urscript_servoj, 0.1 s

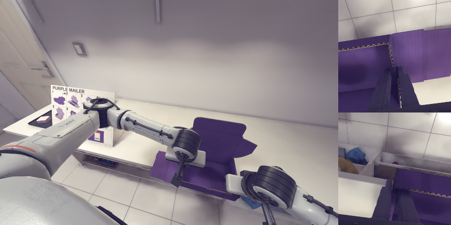R joints 47 35 -68 122 41 -98 61, 412 -122 27, 30 -1 -95, -20 98 -7, 12. L joints 73 30 -91 119 57 -92 101, 408 92 51, 27 5 -96, -20 98 0, 16. Torso joints 369. Base. Head 26 38. Camera 147 38 551, 71 35 -62, 44 -90 0
servoj([0.8270, 0.6098, -1.1948, 2.1272, 0.7090, -1.7154, 1.0678]) # right
rq_move(231) # right
servoj([1.2767, 0.5186, -1.5934, 2.0801, 0.9876, -1.6039, 1.7660]) # left
rq_move(224) # left
set_torso([0.369])
set_base([0.000, 0.000, 0.0000])
set_head([0.4543, 0.6649])

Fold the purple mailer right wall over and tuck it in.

servoj([0.8298, 0.6034, -1.2018, 2.1235, 0.7014, -1.7251, 1.0699]) # right
rq_move(235) # right
servoj([1.3295, 0.5194, -1.4804, 1.9756, 1.2489, -1.6425, 1.6322]) # left
rq_move(255) # left
set_base([0.000, 0.000, 0.0003])
